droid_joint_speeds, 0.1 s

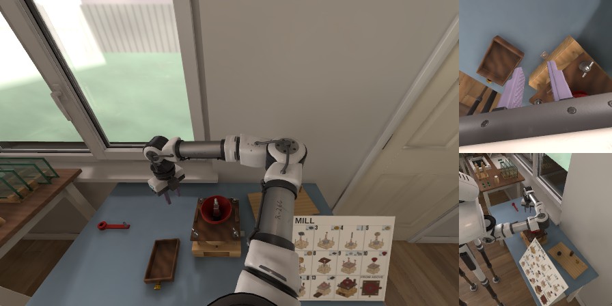R joints 16 102 -92 110 -78 84 29, 599 300 222, -1 1 -100, 90 -44 -1, 34. Torso joints 679. Base. Camera 256 16 725, 79 15 -60, 18 -98 0

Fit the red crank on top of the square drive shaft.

[-0.62, -0.13, -0.23, -0.40, -0.19, -0.07, -0.19, 0.69, 0.000, 0.000, 0.000, 0.00]
